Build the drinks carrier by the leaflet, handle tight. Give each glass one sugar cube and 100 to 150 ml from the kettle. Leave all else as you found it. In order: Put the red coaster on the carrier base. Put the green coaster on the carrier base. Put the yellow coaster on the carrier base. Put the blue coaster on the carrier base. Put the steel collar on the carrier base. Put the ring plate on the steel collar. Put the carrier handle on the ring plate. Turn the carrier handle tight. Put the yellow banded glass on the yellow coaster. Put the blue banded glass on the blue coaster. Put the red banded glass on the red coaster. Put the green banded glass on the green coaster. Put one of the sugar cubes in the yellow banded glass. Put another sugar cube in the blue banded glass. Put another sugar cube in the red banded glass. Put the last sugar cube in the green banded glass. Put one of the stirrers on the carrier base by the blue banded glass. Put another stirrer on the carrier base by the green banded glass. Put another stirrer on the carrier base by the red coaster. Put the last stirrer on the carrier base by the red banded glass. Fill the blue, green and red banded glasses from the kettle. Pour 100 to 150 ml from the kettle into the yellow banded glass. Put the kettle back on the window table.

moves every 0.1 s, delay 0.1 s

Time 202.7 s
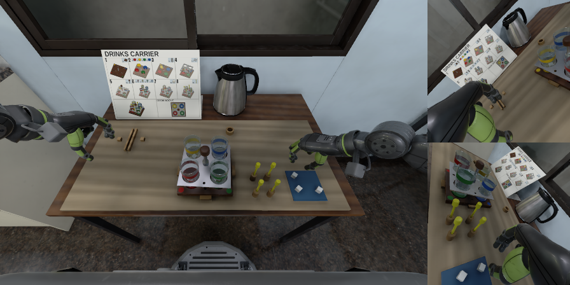C552 R569619320500600501427499569030t515525624i524569626m506569625r490540566l479539559e632553246 L420593318500600500475500403064t515493625i523414626m506413626r490460566l478461559e365552235 E500552

R502523500
R500517500
R500511499e500499506
R500506499e500498504
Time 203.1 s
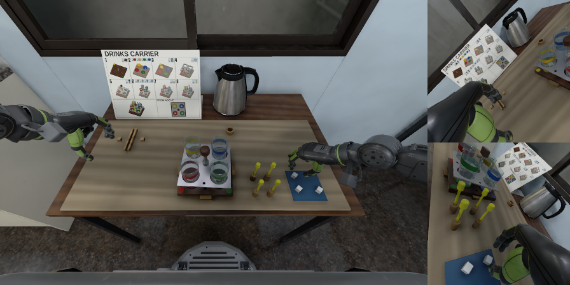C552 R571630320500600500427500569030t515525624i524569626m506569625r490540566l479539559e632554248 L420593318500600500475500403064t515493625i523414626m506413626r490460566l478461559e365552235 E500552

hold
hold
hold
hold
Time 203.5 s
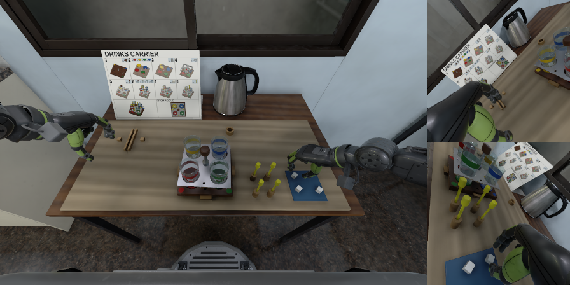C552 R571631320500600501427500569030t515525624i524569626m506569625r490540566l479539559e632553249 L420594318500600500475500403064t515493625i523414626m506413626r490460566l478461559e365552235 E500552

hold
R499499500
hold
R499500500
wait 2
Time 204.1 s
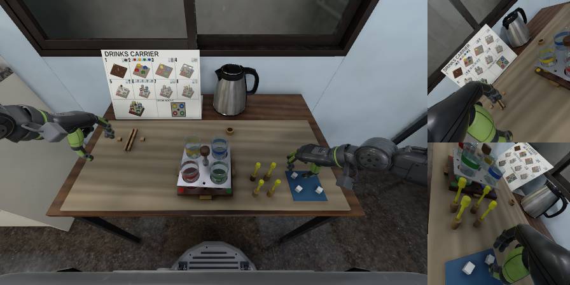C552 R571631320500600501427500569030t515525624i524569626m506569625r490540566l479539559e632553249 L420594318500600500475500403064t515493625i523414626m506413626r490460566l478461559e365552235 E500552

R500502500
R501505501
R501509501
R501511501
